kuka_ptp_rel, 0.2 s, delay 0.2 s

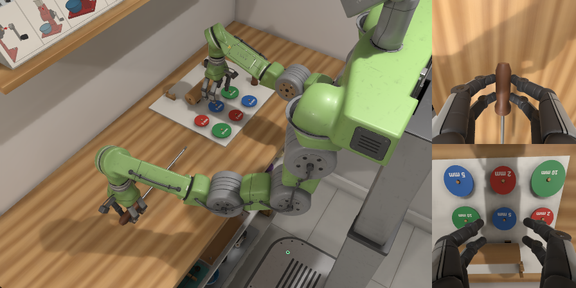R joints 1 14 54 40 128 138 38, 594 -203 92, 0 0 -100, 1 100 0, 68, tips 18 -42 147, 18 41 147, -18 41 147, -18 -41 147. L joints 24 7 51 53 124 146 -82, 521 385 76, 0 -5 -100, 100 0 0, 20, tips 19 16 146, 18 -20 146, -18 -18 146, -18 16 146. Torso joints 742. Base. Camera -80 832 1171, 36 -56 -74, -83 -55 1

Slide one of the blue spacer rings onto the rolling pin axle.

R: PTP_REL {A1 -0.08, A2 0.18, A3 -3.38, A4 1.39, A5 2.29, A6 -3.28, A7 2.37}
R: GRIP(55.7)
R: SET_thumb({thumb_x 0.0, thumb_y 3.4, thumb_z -0.5})
R: SET_index({index_x 0.0, index_y -4.7, index_z -0.5})
R: SET_middle({middle_x 0.0, middle_y -4.7, middle_z -0.5})
R: SET_ring({ring_x 0.0, ring_y 4.7, ring_z -0.5})
L: GRIP(5.0)
